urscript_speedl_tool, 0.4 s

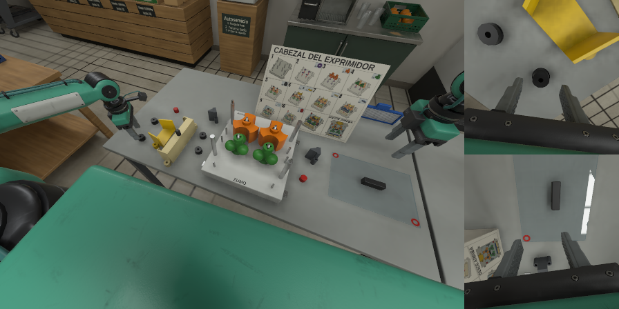R 484 387 282, 0 100 -1, -24 -1 -97, 59. L -401 514 447, 0 100 0, 28 0 -96, 57. Base. Camera 1387, 0 84 54, 100 0 0

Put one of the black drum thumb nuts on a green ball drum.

speedl(in_tool([0.000, 0.000, 0.000, 0.00, 0.00, 0.00]), a=5) # right
rq_move(118) # right
speedl(in_tool([0.000, -0.001, 0.004, 0.00, 0.00, 0.00]), a=5) # left
rq_move(123) # left
set_base([0.000, 0.000, 0.000])
